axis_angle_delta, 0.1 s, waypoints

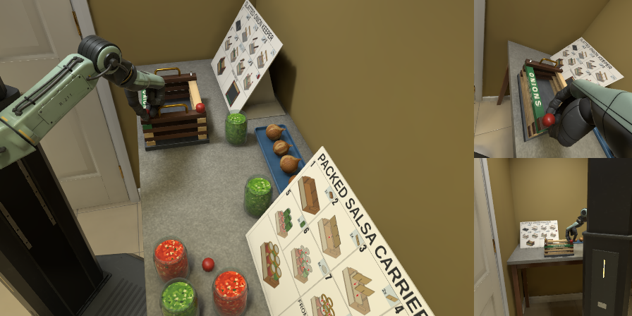R 122 335 135, -1 -1 -100, 11 99 -1, 9, tips 11 41 146, 31 75 149, 7 65 146, -14 51 67. Base. Camera 674 -303 711, -28 68 -68, 91 41 2

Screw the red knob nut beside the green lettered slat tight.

position: -0.3 0.1 0.1; rotation: 0.00 -0.05 -1.00 10.2; gripper: 0.0; thumb: 1.1 1.5 -0.5; index: -0.2 -0.9 -0.3; middle: 0.0 -0.2 -0.1; ring: 0.0 -0.1 0.0
base: 0.1 0.0 0.0
